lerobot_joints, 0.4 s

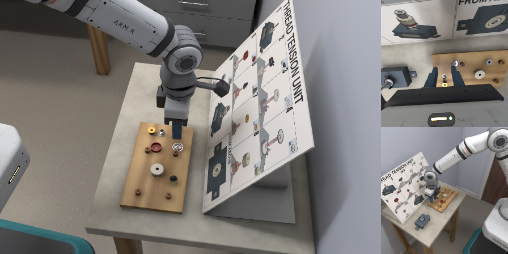R joints -30 30 102 0 48 23, 519 271 50, 0 1 -100, 12 -99 0, 33. Torso joints 453. Camera 630 -259 718, -10 62 -78, 98 21 5
{"j1.pos": -30.4, "j2.pos": 29.6, "j3.pos": 102.2, "j4.pos": 0.2, "j5.pos": 47.8, "j6.pos": 23.2, "grip.pos": 30, "t1.pos": 452.6}

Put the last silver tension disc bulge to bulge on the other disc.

{"j1.pos": -28.4, "j2.pos": 29.0, "j3.pos": 103.3, "j4.pos": -0.1, "j5.pos": 47.3, "j6.pos": -16.1, "grip.pos": 30, "t1.pos": 452.6}
